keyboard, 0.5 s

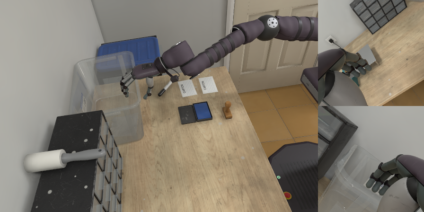R -180 679 755, -45 89 -6, -88 -46 -12, 60, tips 15 1 139, 21 76 140, 4 77 141, -12 77 136, -27 82 120. L 447 570 226, 0 100 0, 100 0 8, 114, tips 15 24 137, 21 -109 141, 4 -109 141, -13 -110 136, -28 -111 118. Camera 897, -9 70 71, 99 13 0

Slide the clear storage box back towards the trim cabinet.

R> d46 r57 w7
